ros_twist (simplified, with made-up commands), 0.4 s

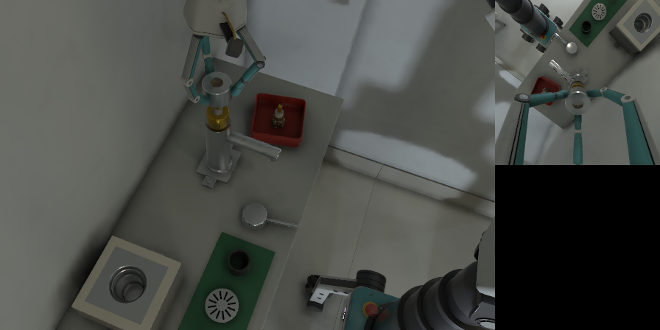R 549 -105 244, 0 0 -100, 99 15 0, 41, tips 0 -27 198, 25 14 199, -22 14 199. Base. Camera 369 355 840, 13 -49 -86, -95 -31 4

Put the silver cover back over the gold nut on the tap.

twist: {linear: {x: 0.000, y: -0.001, z: -0.033}, angular: {x: 0.03, y: -0.03, z: 0.00}}
gripper: {position: 0.026}
thumb: {thumb_x: 0.000, thumb_y: 0.000, thumb_z: 0.000}
index: {index_x: -0.002, index_y: 0.000, index_z: 0.000}
middle: {middle_x: 0.000, middle_y: 0.000, middle_z: 0.000}
cmd_vel: {linear: {x: 0.000, y: 0.000}, angular: {z: 0.000}}
